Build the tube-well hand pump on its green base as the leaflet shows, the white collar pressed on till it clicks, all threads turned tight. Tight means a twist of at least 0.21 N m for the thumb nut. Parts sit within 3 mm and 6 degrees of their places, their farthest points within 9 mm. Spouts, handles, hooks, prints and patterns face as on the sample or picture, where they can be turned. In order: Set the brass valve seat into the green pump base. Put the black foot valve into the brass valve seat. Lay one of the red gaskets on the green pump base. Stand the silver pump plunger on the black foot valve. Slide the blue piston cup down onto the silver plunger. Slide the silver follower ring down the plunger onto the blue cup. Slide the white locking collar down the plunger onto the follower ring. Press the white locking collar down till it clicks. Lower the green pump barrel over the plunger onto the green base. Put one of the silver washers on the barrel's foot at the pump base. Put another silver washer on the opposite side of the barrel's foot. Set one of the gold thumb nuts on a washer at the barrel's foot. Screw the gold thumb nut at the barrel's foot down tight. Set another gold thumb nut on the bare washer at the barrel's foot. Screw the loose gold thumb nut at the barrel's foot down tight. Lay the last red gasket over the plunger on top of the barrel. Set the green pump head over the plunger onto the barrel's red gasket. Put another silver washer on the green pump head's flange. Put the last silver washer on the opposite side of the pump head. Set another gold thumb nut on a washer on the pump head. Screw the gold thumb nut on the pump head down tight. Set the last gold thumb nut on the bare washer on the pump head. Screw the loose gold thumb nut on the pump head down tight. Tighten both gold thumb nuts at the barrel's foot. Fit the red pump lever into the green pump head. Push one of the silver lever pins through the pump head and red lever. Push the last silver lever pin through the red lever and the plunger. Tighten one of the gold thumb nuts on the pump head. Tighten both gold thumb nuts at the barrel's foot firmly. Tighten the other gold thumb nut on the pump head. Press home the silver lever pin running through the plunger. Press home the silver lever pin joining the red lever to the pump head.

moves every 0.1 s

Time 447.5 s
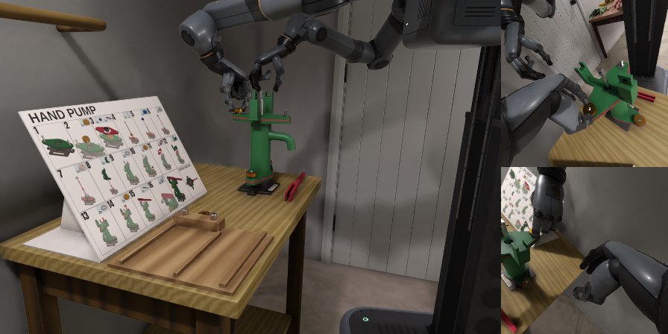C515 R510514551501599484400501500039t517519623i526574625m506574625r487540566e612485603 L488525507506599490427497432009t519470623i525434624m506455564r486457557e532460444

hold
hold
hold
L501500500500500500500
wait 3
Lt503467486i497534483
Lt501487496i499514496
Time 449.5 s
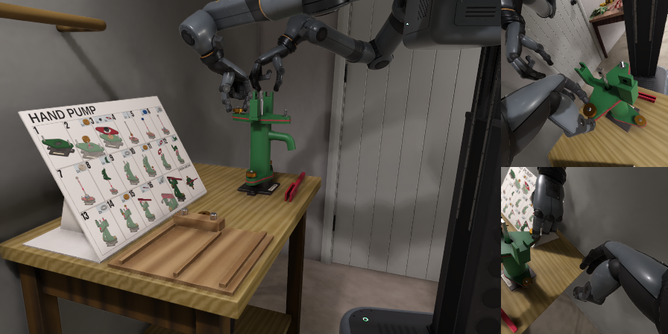C515 R510513551501599484400501500039t517519623i526574625m506574625r487540566e612485603 L488525507506599490427498432019t517479623i526430624m506457571r487459562e532460445

L500500500m500500504r500501505
L500500500500499500500i500499500r500501504
L501500498499494500500m500500502
L502500497498488500500
L502500497499484500500
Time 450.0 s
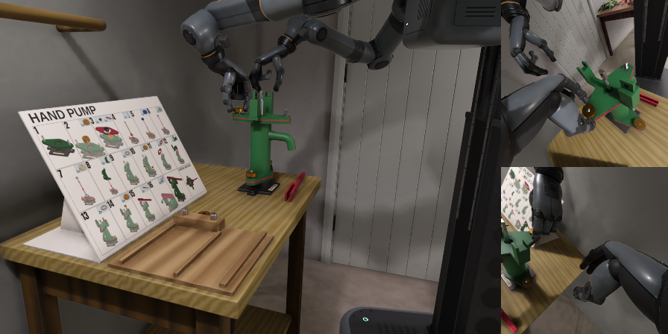C515 R510514551501599484400501500039t517519623i526574625m506574625r487540566e612485603 L489525507507599489436496423019t517478623i526429625m506457575r487460566e532461440

L500500498500482500500
L500500498501481500500
L500500499501481500500
L500500499500482500500
L500500499500482500500e503500478
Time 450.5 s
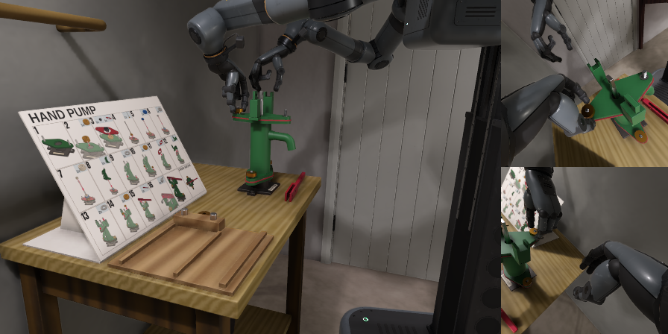C515 R510514551501599484400501500039t517519623i526574625m506574625r487540566e612485603 L489525506510599492465496406019t517478623i526429625m506457575r487460566e534464427

L500500499500482500500
L500500498500481500500
L500500498500481500500
L500500499501481500500
L500501499500482500500
